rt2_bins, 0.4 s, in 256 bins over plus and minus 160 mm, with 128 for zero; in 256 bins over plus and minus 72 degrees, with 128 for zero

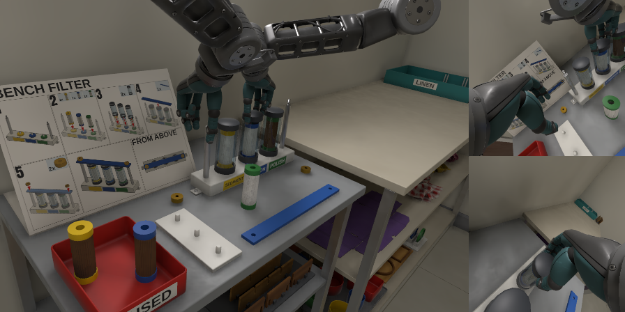R 259 -62 173, 1 0 -100, 29 -96 0, 50, tips 14 14 124, 23 79 125, 6 78 125, -10 43 56. L 175 194 217, 0 -1 -100, -98 17 0, 54, tips 15 -12 125, 24 -81 126, 7 -82 125, -10 -41 66. Base. Camera -324 630 487, 61 -66 -44, -70 -71 9

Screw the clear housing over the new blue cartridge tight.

0 128 128 128 127 128 161 82 126 111 130 129 139 129 128 139 129 128 127 130 128 128 128 128 128 128 112 128 128 128 128 128 128 128 128 128 128 128 128 128 128 128
